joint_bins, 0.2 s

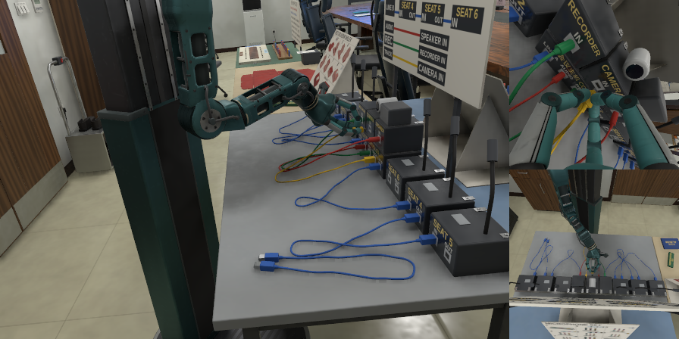R joints -64 -10 112 15 -57 71, 302 357 115, 72 44 -53, 68 -60 42, 5, tips 0 -15 151, 2 1 146, -13 7 152. Torso joints 738. Base. Camera 631 -683 508, -50 75 -43, 85 51 -10

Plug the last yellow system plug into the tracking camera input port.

128 128 123 128 139 126 0 128 128 128 128 128 128 128 128 128 128 128 128 128
